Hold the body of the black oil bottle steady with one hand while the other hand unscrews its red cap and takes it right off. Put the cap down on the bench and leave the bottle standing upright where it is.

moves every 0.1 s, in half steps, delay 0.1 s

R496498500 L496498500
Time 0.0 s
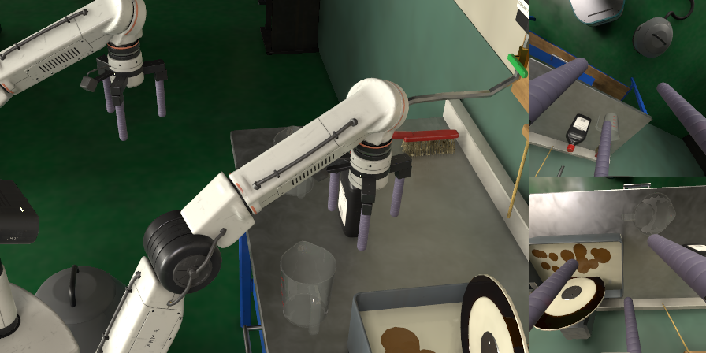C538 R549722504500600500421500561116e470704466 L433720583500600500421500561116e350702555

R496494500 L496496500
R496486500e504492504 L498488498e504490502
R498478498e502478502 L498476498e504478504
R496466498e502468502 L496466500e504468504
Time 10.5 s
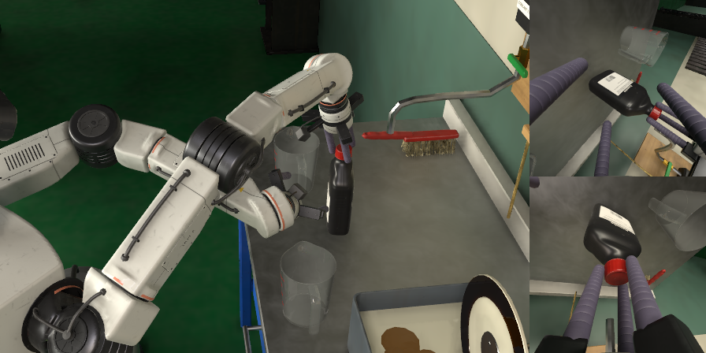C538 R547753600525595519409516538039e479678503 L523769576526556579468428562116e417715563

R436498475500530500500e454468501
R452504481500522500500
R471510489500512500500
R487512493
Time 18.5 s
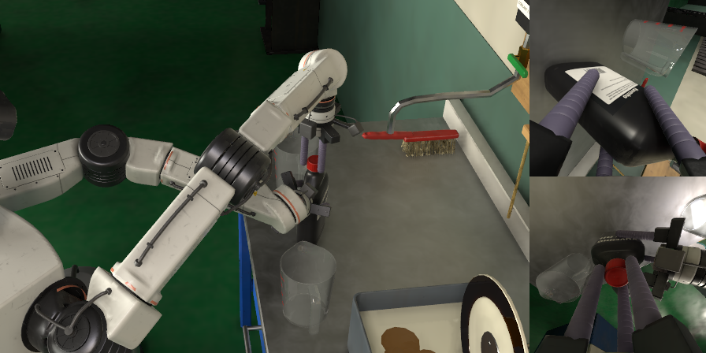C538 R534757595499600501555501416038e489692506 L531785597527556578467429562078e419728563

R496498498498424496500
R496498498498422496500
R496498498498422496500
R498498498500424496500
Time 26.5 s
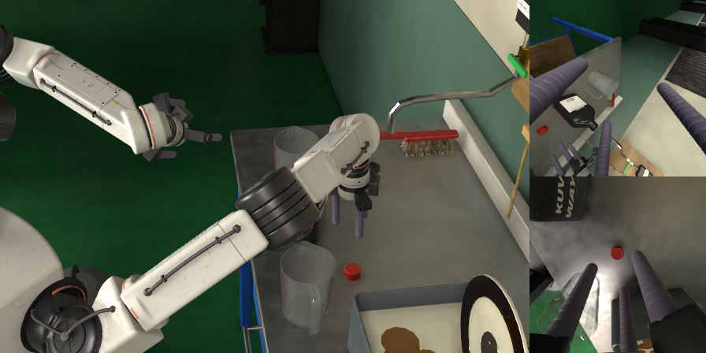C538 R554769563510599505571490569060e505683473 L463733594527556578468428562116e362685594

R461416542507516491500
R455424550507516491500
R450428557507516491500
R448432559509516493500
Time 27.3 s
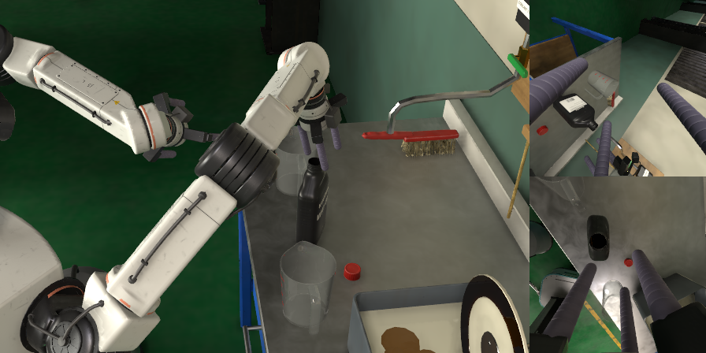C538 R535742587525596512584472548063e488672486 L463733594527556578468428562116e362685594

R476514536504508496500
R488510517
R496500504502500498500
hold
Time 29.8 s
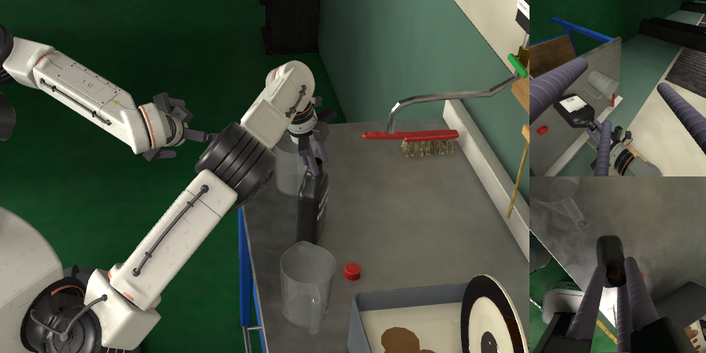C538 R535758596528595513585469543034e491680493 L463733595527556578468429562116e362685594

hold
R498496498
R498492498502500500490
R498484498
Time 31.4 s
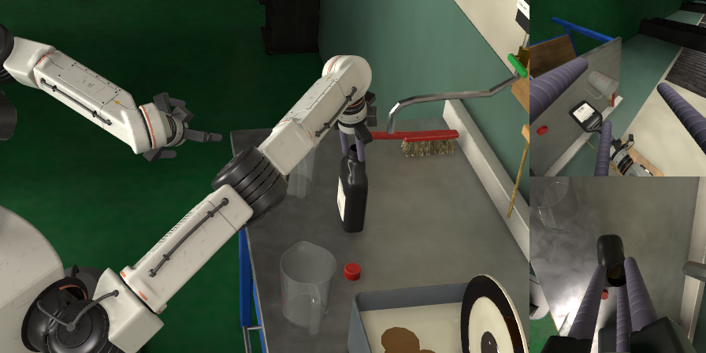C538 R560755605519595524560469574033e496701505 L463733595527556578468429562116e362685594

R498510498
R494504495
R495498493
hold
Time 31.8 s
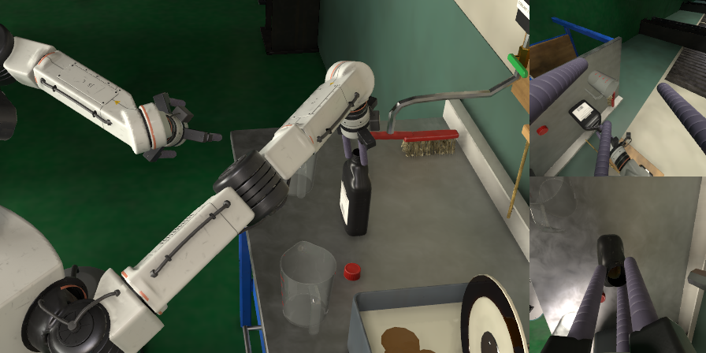C538 R561758605519595524559469575033e497702505 L463733595527556578468429562116e362685594

hold
R494502497500500500530
hold
hold
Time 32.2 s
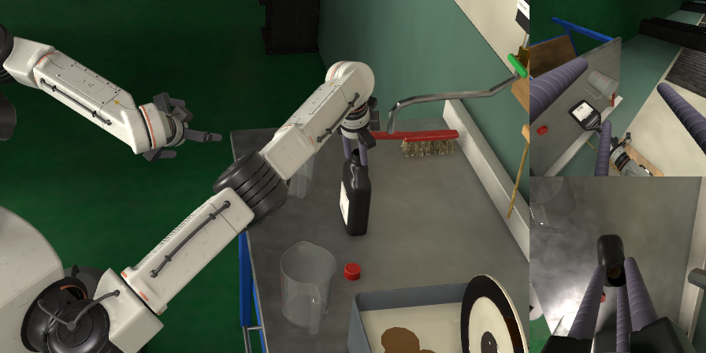C538 R561758605519595524559469575037e496702505 L463733595527556578468429562116e362685594

hold
hold
R496498496
hold
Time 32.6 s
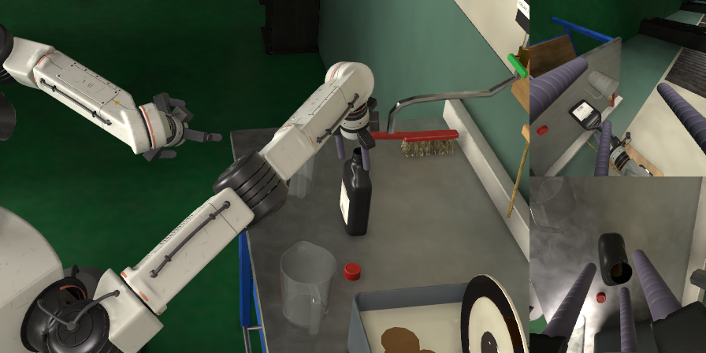C538 R561758605519595524559469575064e497702505 L463733595527556578468429562116e362685594

R495488493
R493474491
R489458489
R486446484500500500509
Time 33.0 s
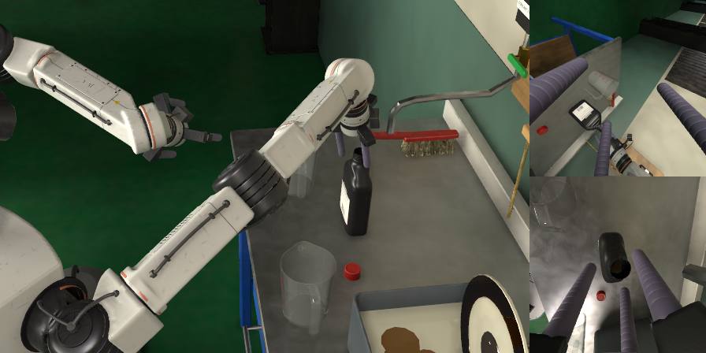C538 R560753604519595524559469575064e496700504 L463733595527556578468429562116e362685594

R479448474
R472458463e502448460
R466468456500500500517
R461476452
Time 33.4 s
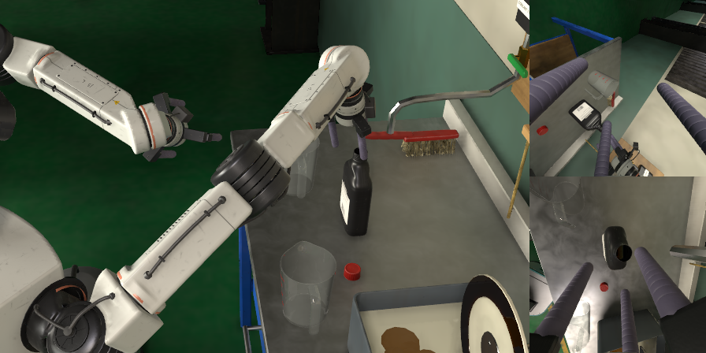C538 R555744597520595525558468575085e497687493 L463733595527556578468429562116e362685594

R457484447500500502511
R454484443
R450482439498500500503
R454482443
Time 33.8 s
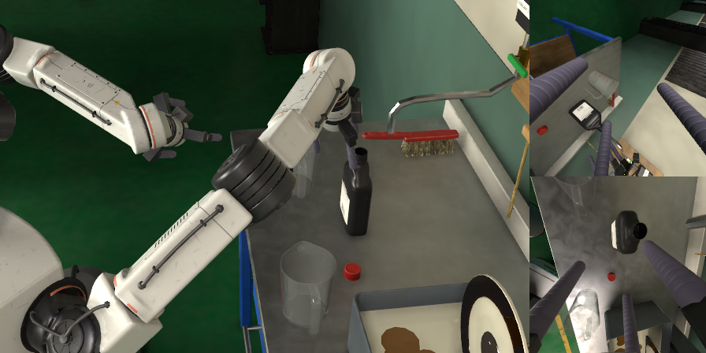C538 R545741585520595525559468575100e498676476 L463733595527556578468429562116e362685594

R464486458
R476492475
hold
hold
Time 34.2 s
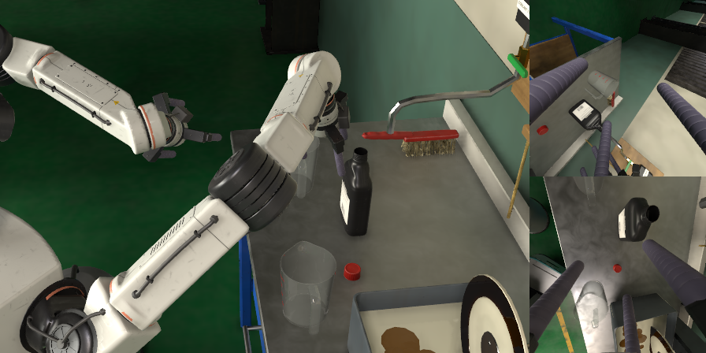C538 R540739579520595525559469575100e498673469 L463733594527556578468429562116e362685594

R498498500
hold
hold
R496496498
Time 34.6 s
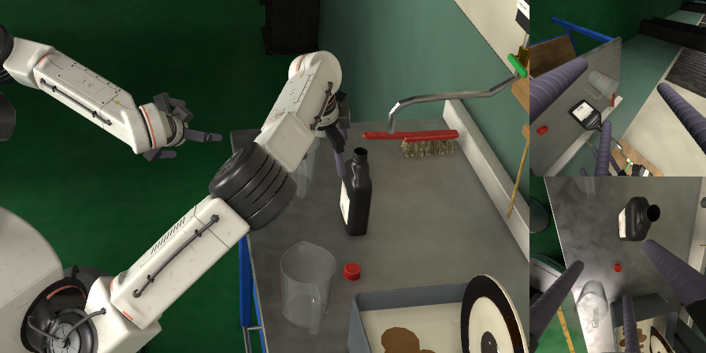C538 R540739579519595524559469575100e498673469 L463733594527556578468429562116e362685594

R496494498
hold
hold
hold
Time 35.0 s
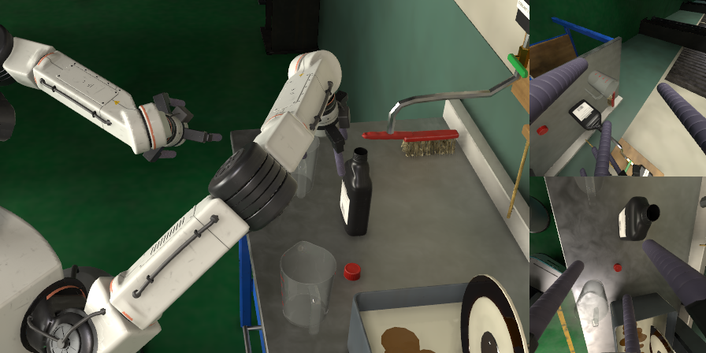C538 R540739579519595524559469575100e498673469 L463733595527556578468429562116e362685594

hold
R496498500
hold
hold
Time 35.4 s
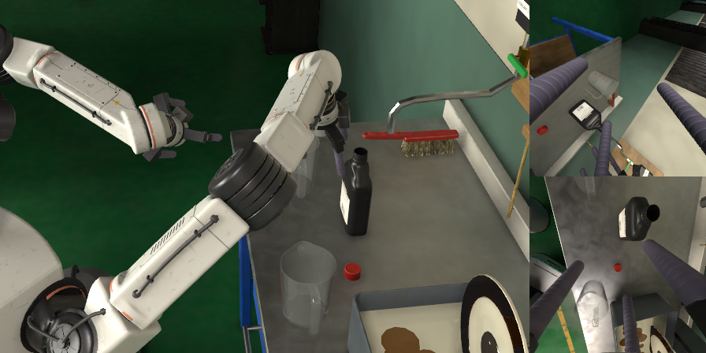C538 R540739579519595524559469575100e498673469 L463733594527556578468429562116e362685594

hold
hold
hold
hold
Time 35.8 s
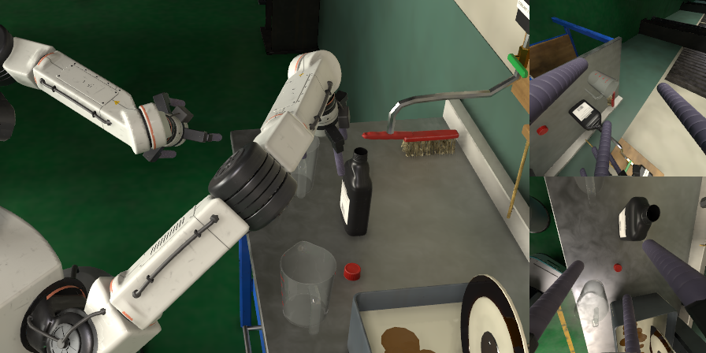C538 R540739579519595524559469575100e498673469 L463733595527556578468429562116e362685594

done
